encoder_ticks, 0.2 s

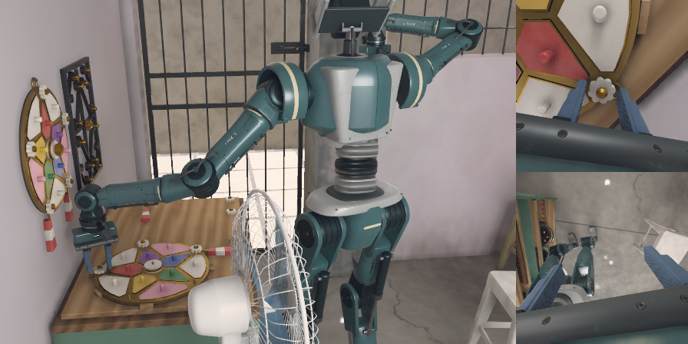R joints -3 112 32 128 -54 97 -132, 285 -304 455, 0 0 -100, 0 -100 0, 110. L joints -20 50 48 52 -132 82 122, 139 738 45, 0 0 -100, -2 100 0, 42. Torso joints 492. Base. Camera -1118 867 753, 84 -42 -34, -45 -89 -1
2019,3328,2416,3506,1433,3153,541,110,1824,2618,2593,2636,541,2986,3441,42,492,0,0,2048

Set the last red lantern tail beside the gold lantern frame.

2020,3327,2416,3506,1433,3153,541,110,1810,2619,2603,2657,546,3000,3447,42,492,0,0,2048
